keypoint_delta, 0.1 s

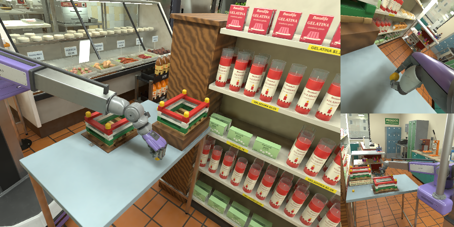R 1 621 681, 0 100 0, 92 0 -38, 3, tips 15 30 122, 16 63 122, 7 33 80, -8 30 73, -17 31 64. Base. Camera 656, 5 50 86, 100 -9 0

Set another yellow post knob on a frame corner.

R492452518503499499495499502t501516495i502485496m500499496r500499496l501499497 B500500500
